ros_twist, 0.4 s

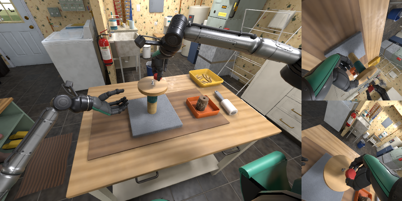R 526 -208 288, -1 -1 -100, 100 -7 -1, 30, tips 16 25 124, 21 69 125, 4 71 125, -13 65 122, -28 67 110. L 515 -41 222, 19 -97 13, -18 9 98, 42, tips 15 -18 124, 21 -75 125, 4 -75 125, -13 -76 122, -27 -77 109. Base. Head -19 40. Camera 96 -27 554, 70 -25 -67, -32 -95 1

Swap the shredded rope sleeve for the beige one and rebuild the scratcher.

right_twist: {linear: {x: 0.047, y: 0.036, z: -0.021}, angular: {x: 0.01, y: -0.01, z: 0.02}}
right_gripper: {position: 0.016}
right_thumb: {thumb_x: 0.000, thumb_y: 0.000, thumb_z: 0.000}
right_index: {index_x: 0.000, index_y: 0.000, index_z: 0.000}
right_middle: {middle_x: 0.000, middle_y: 0.000, middle_z: 0.000}
right_ring: {ring_x: 0.000, ring_y: 0.000, ring_z: 0.000}
right_little: {little_x: 0.000, little_y: 0.000, little_z: 0.000}
left_twist: {linear: {x: 0.000, y: 0.001, z: -0.001}, angular: {x: 0.00, y: 0.00, z: 0.00}}
left_gripper: {position: 0.042}
left_thumb: {thumb_x: 0.000, thumb_y: 0.000, thumb_z: 0.000}
left_index: {index_x: 0.000, index_y: 0.000, index_z: 0.000}
left_middle: {middle_x: 0.000, middle_y: 0.000, middle_z: 0.000}
left_ring: {ring_x: 0.000, ring_y: 0.000, ring_z: 0.000}
left_little: {little_x: 0.000, little_y: 0.000, little_z: 0.000}
cmd_vel: {linear: {x: 0.000, y: 0.000}, angular: {z: 0.000}}
head: {pan: 0.00, tilt: 0.00}
